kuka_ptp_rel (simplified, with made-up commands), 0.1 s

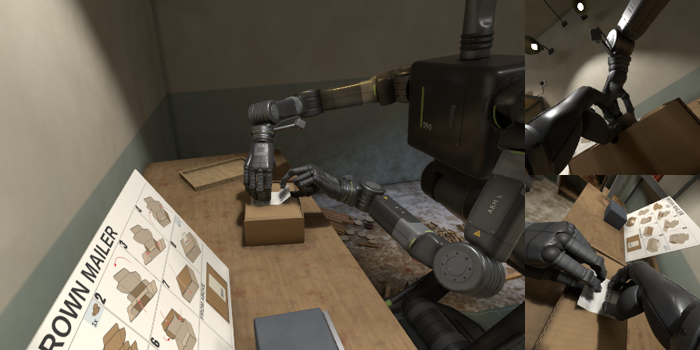R joints 79 36 -75 91 91 -60 -22, 521 -71 889, 1 1 -100, 32 95 1, 29, tips 15 25 125, 21 68 125, 4 70 126, -13 68 122, -27 70 109. L joints 34 14 -78 106 -74 -71 88, 468 -62 900, 93 -14 -34, -34 5 -94, 17, tips 15 -31 124, 24 -63 126, 6 -62 125, -10 -41 65, -22 -40 59. Torso joints 248. Base. Camera 646 714 1277, -13 -91 -39, -98 17 -6

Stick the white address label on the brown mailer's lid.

R: PTP_REL {A1 -0.15, A2 0.14, A3 0.01, A4 0.09, A5 -0.04, A6 0.09, A7 -0.09}
R: GRIP(25.3)
R: SET_thumb({thumb_x -0.1, thumb_y 1.0, thumb_z -0.8})
L: PTP_REL {A1 -0.43, A2 0.48, A3 -0.33, A4 1.18, A5 -0.29, A6 -0.08, A7 -0.40}
L: GRIP(23.4)
L: SET_ring({ring_x 0.0, ring_y 1.0, ring_z 0.8})
